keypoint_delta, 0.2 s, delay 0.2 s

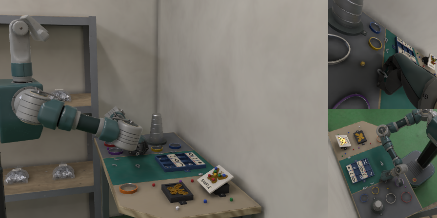R -116 574 1571, 0 100 0, 100 0 3, 5, tips 18 32 107, 18 60 108, 7 44 71, -10 41 63, -21 39 57. Base. Camera 573, 0 22 98, 100 -1 0

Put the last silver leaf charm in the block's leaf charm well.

R489476477544495548534488547t500504498i501495498m500500495r500500496l500501497 B500500500
